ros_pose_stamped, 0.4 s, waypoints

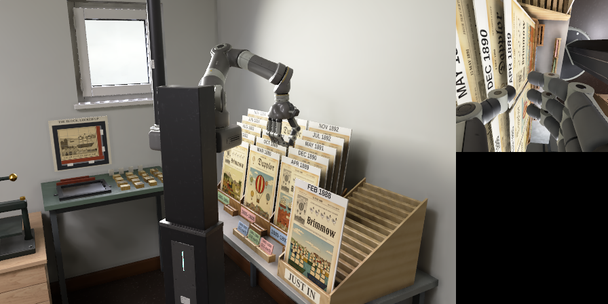R 258 -229 470, 5 -2 -100, -85 52 -5, 18, tips 0 -39 176, 30 2 172, 0 2 172, -30 2 172. Base. Camera -1248 -909 820, 82 52 -23, 53 -85 -3
pose: {position: {x: 0.2582, y: -0.2286, z: 0.4695}, orientation: {x: -0.489, y: 0.872, z: -0.019, w: 0.016}}
gripper: {position: 0.0175}
thumb: {thumb_x: 0.0000, thumb_y: -0.0391, thumb_z: 0.1756}
index: {index_x: 0.0303, index_y: 0.0017, index_z: 0.1723}
middle: {middle_x: 0.0000, middle_y: 0.0017, middle_z: 0.1724}
ring: {ring_x: -0.0303, ring_y: 0.0019, ring_z: 0.1721}
base: {forward: 0.0000, left: 0.0000, turn_left: 0.000}

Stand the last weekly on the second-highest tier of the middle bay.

pose: {position: {x: 0.1455, y: -0.3367, z: 0.4520}, orientation: {x: -0.491, y: 0.871, z: -0.031, w: 0.019}}
thumb: {thumb_x: 0.0000, thumb_y: -0.0390, thumb_z: 0.1756}
index: {index_x: 0.0303, index_y: 0.0018, index_z: 0.1723}
middle: {middle_x: 0.0000, middle_y: 0.0018, middle_z: 0.1724}
ring: {ring_x: -0.0303, ring_y: 0.0021, ring_z: 0.1720}
